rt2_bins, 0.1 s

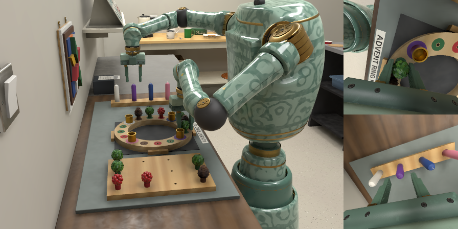R 501 -374 137, 0 0 -100, -100 8 0, 48. L 336 32 58, 0 -1 -100, 100 8 0, 34. Base. Camera 564 1165 557, -14 -92 -36, -99 16 0

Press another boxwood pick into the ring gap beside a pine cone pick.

0 128 128 128 128 128 128 143 128 128 132 128 128 128 199 128 128 128
